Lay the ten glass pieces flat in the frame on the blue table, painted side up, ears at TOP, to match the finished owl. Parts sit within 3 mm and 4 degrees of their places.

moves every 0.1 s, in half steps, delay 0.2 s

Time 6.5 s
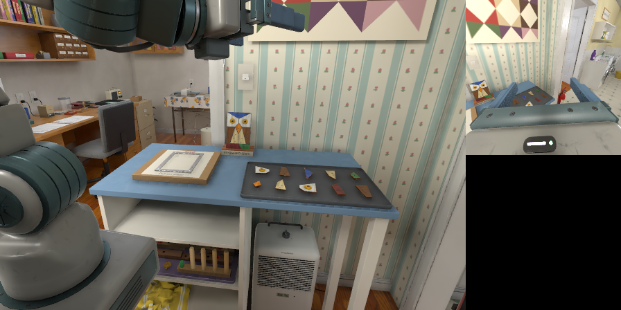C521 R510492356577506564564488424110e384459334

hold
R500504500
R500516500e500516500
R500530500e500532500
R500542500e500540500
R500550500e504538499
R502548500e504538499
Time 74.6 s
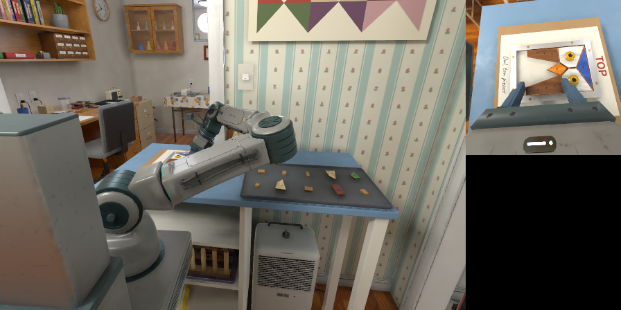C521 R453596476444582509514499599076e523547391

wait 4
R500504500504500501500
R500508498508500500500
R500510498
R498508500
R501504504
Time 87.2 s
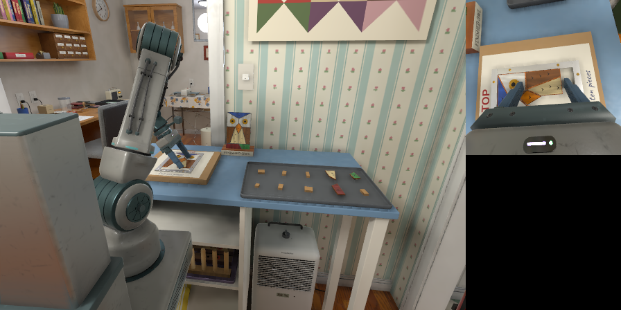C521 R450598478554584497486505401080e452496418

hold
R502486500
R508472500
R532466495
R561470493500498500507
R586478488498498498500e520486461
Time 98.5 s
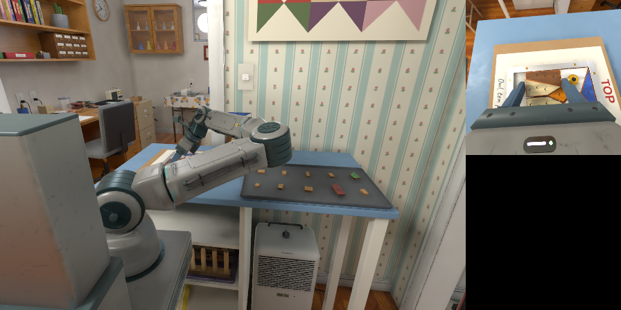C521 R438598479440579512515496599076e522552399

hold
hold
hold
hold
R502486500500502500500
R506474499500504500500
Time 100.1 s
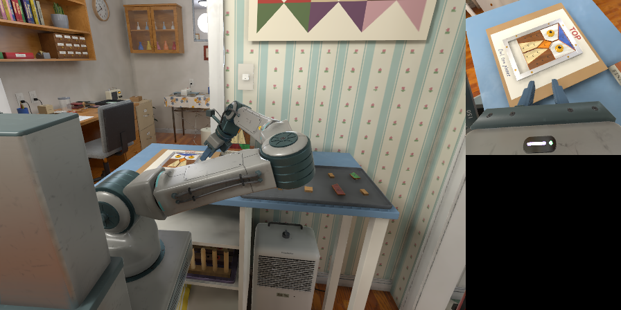C521 R474590468448579533549496587034e526549366

R601502468498528500500
R601500468498528500500
R601500468500528500500
R603500469500528500500
R603502469498528500500
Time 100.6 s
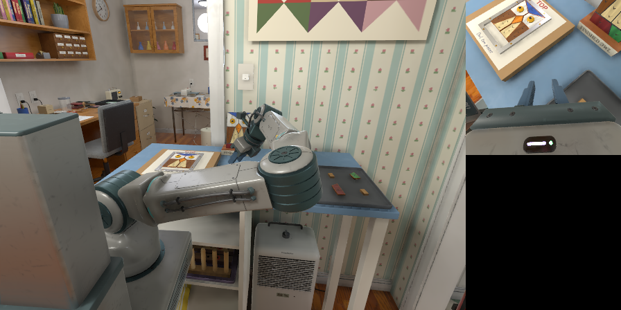C521 R502590460458580544570498571034e523551347

R603502469498528500500
R603502469498530500500
R601500468498530498500
R601500468498528498500
R603500469500528500500
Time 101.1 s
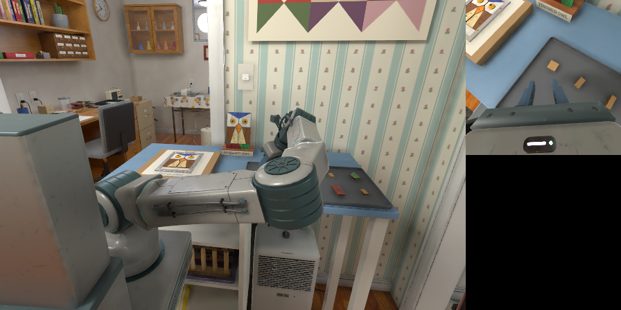C521 R533590450473580554588498547034e519551336

R605502467500528500500
R603502467498528500500
R601502468498530500500
R603502469498530500500
R603508467498528500500
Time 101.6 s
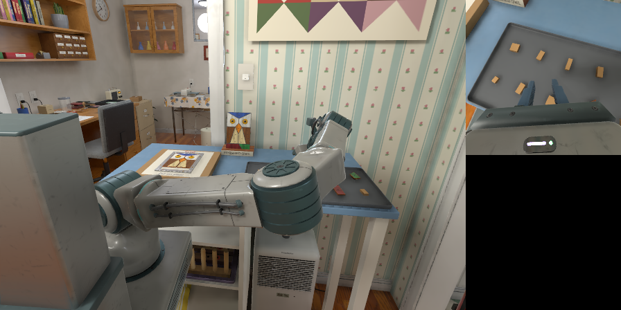C521 R558590442486580558597499525034e519552334

R599514468500528500500
R581522474500524500500
R557528481500518498500
R530528492498512498500
R513522497498508500500
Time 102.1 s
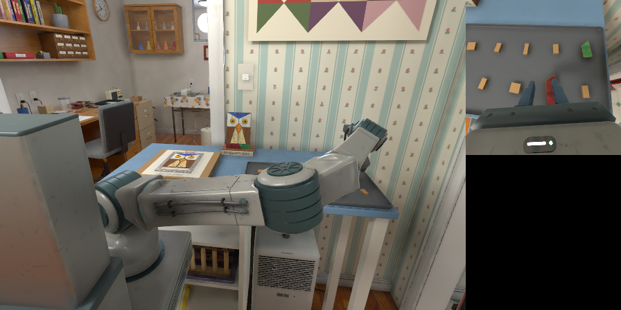C521 R584594434500580560600500500034e521554337

R502510500
hold
hold
R500500500
hold
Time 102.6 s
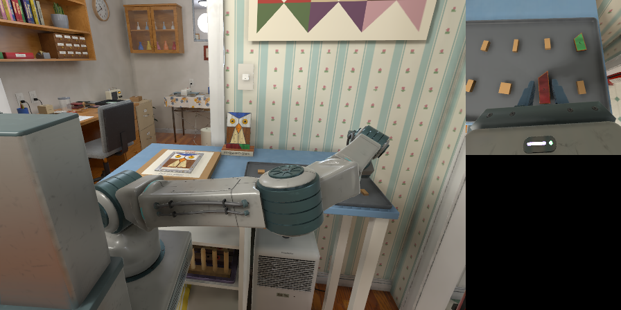C521 R586597433503581559600499496034e521555337

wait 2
R500508500
R498518500
R498518500
R500510500
R500504500
hold
R500500500500500500485
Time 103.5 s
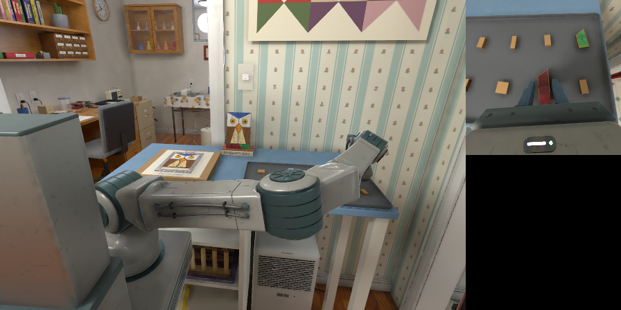C521 R586600433503581559600499496034e521557337

hold
hold
R498500500500500500493
hold
R500500500500500500504
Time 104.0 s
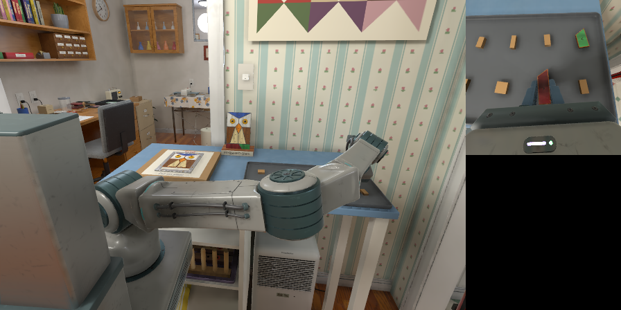C521 R586601433503581559600499496023e521557337

hold
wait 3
R498486502500502500500
R493472503500506500500
R476460505500512500500
R453456510500520500500
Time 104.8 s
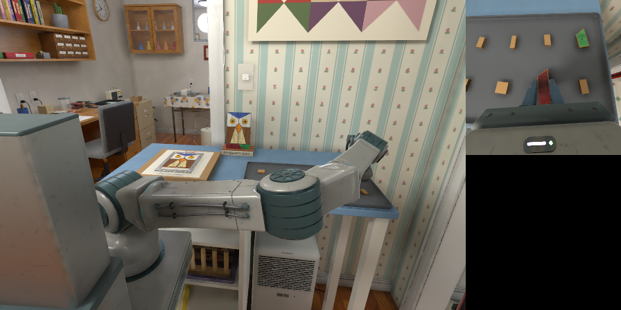C521 R585599433503581559600500495023e521555337

R429462518500526498500
R410474522500530500500
R403486522500532502500
R401492522500532502500
R401496522500530500500
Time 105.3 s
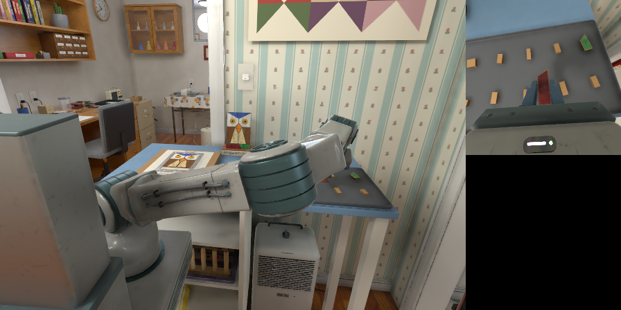C521 R571590437515581557597499476023e512539331

R401498524502530500500
R401498524502532502500
R403498524500532502500
R411500534498532502500
R421500545500534502500
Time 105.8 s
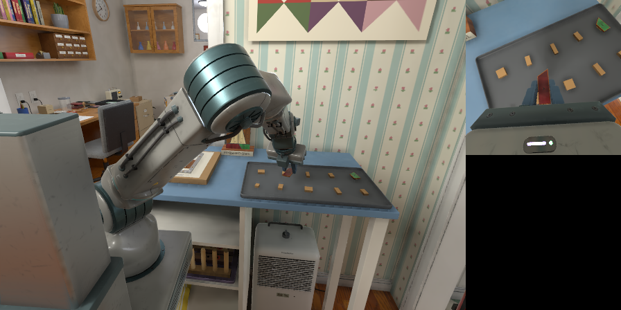C521 R544590443531581551586500449023e493508339

R428500560500534502500
R430498569500534500500
R427498566500532500500
R418498558500530500500
R410498546500528500500e488500547
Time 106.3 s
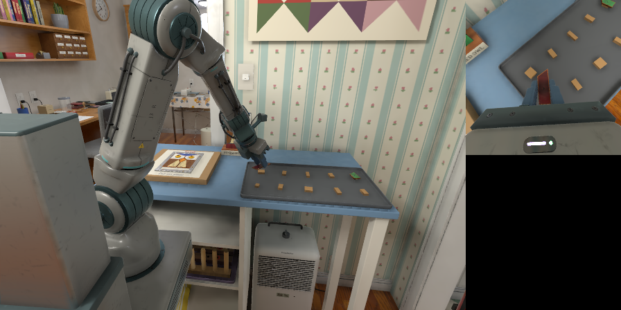C521 R522590457544581539566500425023e468487372

R404500539500526500500e494502540
R400502528500526502500
R398500519500526502500
R396500509500526500500
R396500498500526500500
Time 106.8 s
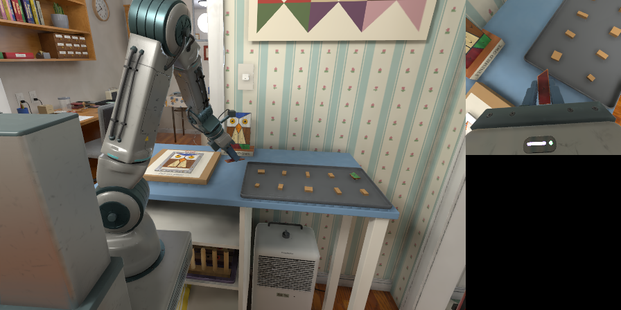C521 R497590469552581527544501410023e463487385

R396500488498526502500e487504532
R398500478498526502500e489506532
R400502469500530500500e485504532
R401504467500532500500e484508537
R401508487500532502500e498522565
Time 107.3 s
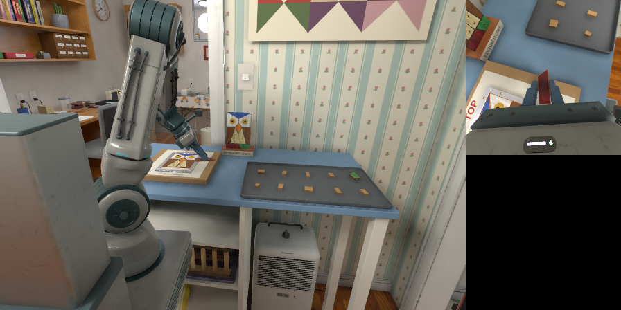C521 R469590467557581513521501402023e457487394

R402512510500530502500e505534591
R418520519498526502500e501540592
R438524513498522500500e494536574
R466522507500514500500e496526548
R487520503e500516527
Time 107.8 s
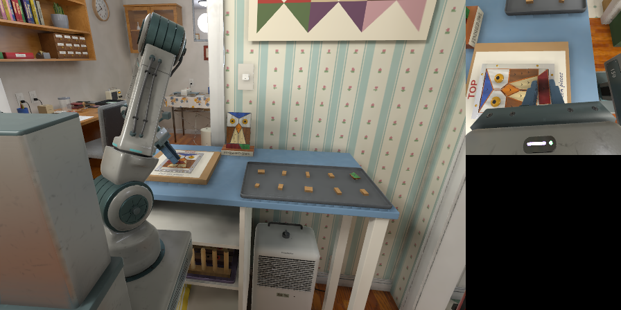C521 R442593465558581496491501400023e455495416

R498512500500502502500
hold
hold
hold
hold
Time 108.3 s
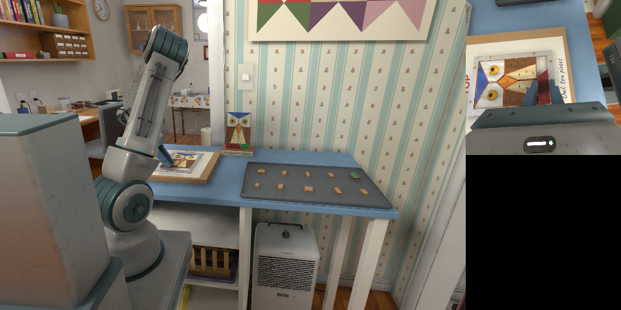C521 R439596466557582493487501401023e455497419

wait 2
R500502500497500495500
R500506502494502491500
R500508502
R500506500498500498500
R498502498
hold
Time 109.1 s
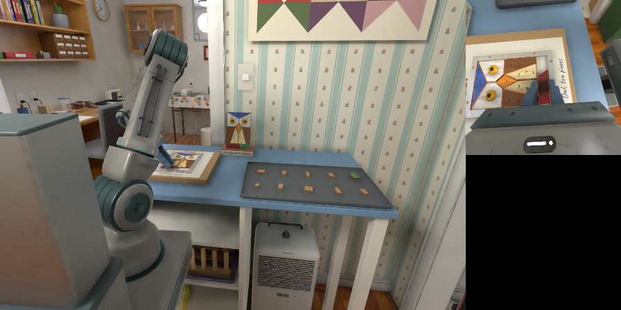C521 R439597466561579490486498401023e455499423

R498500502
hold
hold
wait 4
R500500500500500500510
R500500500500500500504
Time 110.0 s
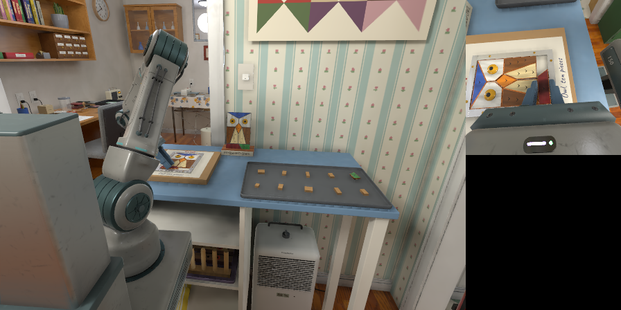C521 R439597466561579490486498401023e454500423

hold
hold
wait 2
R500484500
R500468500
R500444500
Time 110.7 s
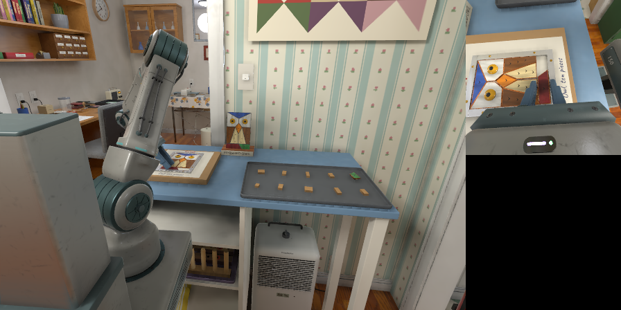C521 R438597466561579490486498401027e454499423

R500430500e493472456
R502424500e493474456
R502434500e492478461
R500460500
R500486500
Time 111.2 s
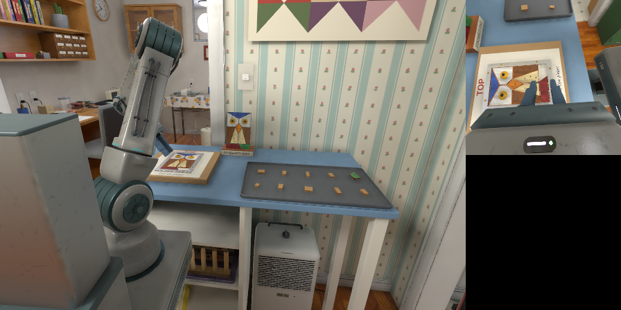C521 R439582466561579490486498401027e452493414

hold
hold
hold
R504500501500502500500
R514502501500504498500
R529504500499508496500
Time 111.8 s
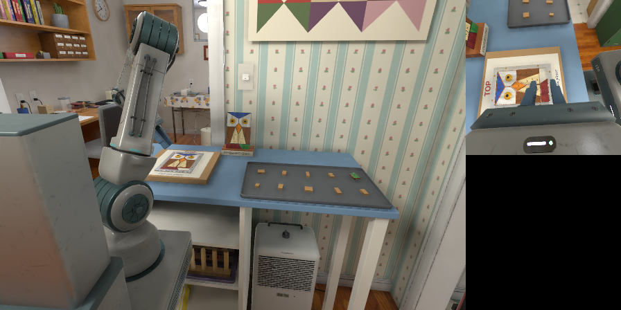C521 R438577466561579490486498401027e452492411

R545504499499514496500e500500498
R560502498499520494500e499498496
R573500493500524492500e501498496
R586500490498526489500e503498495
R600498482499530487500e503498495
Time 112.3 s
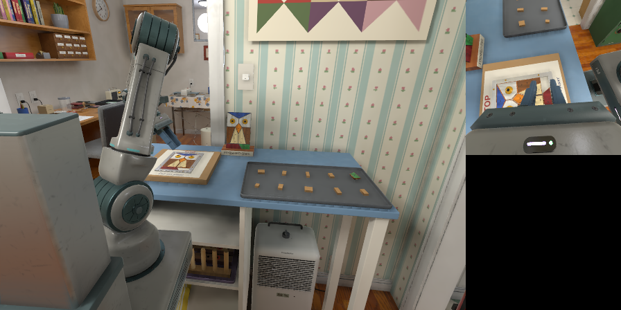C521 R450578466562576482473499404027e452492410

R610496474499534487500e504498493
R618492464499538485500e504498493
R623486452499540484500e504498491
R625480439497542483500e506496489
R626474427497544483500e507496487
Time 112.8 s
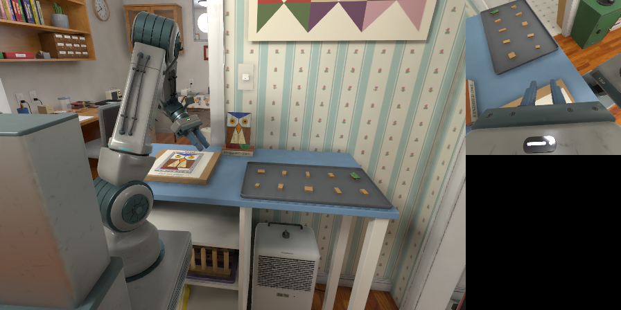C521 R476577460562569463448501415027e453491409

R624470416500544482500e505494485
R617466402500544482500e506494483
R607460392500546482500e506494483
R598458386500546482500e504496482
R585456381497544483500e504494482
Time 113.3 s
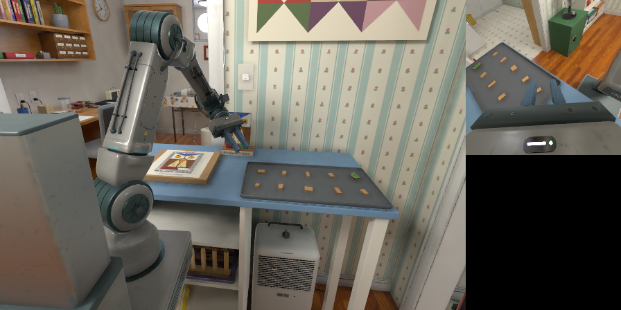C521 R512569436549559436416512447027e455489404

R571454376497540483500e504494480
R559454378499538484500e502494480
R545456383499536485500e502494482
R533460393499534485500e501496484
R523464401499530487500e501496484
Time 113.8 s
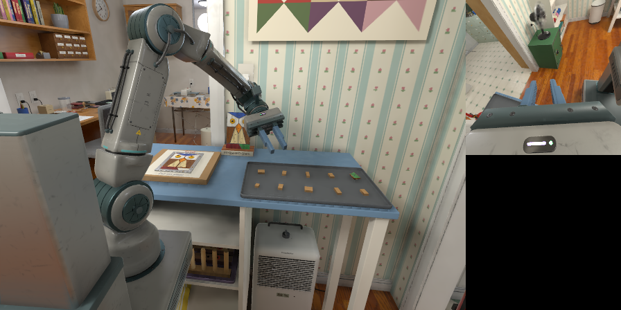C521 R531559407531554421405524479027e456488399

R515468411498526489500e501496486
R510472424500522492500e501496488
R506478442499518494500e500498492
R503484458499512496500e499498494
R501490476499506496500
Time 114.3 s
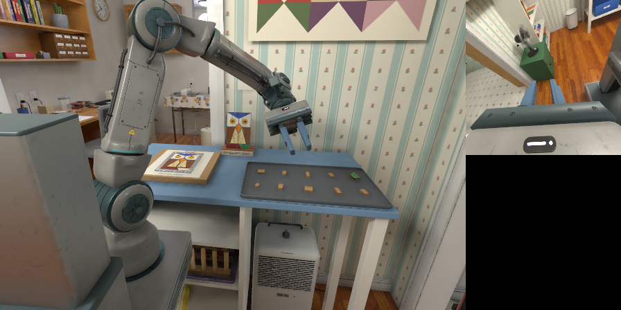C521 R537550381514551415406534505027e456487395

R500496490
R498500498500502500500
hold
R500500500
hold
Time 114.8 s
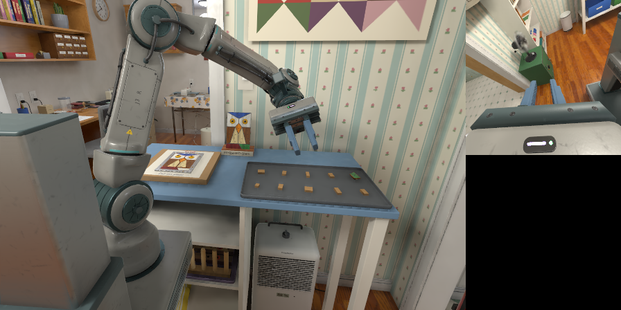C521 R537547375510551414408536511027e456487394

hold
R502502500499498504500
R502504500500494508500
R504506501501490513500
R506508501503488517500
R508510502501484523500
